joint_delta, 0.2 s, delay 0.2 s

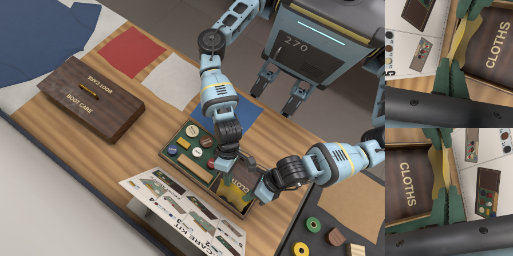R joints 100 11 -88 59 -98 50 -46, 678 11 134, 39 42 -82, 91 -3 42, 3. L joints 100 18 -85 63 73 -62 -49, 687 92 136, 40 -21 -89, -91 4 -41, 3. Torso joints 466. Base. Camera 926 -31 969, -37 -19 -91, -56 82 6

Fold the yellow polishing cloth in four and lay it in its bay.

R497501498503496497503503 L497501499502497502502502
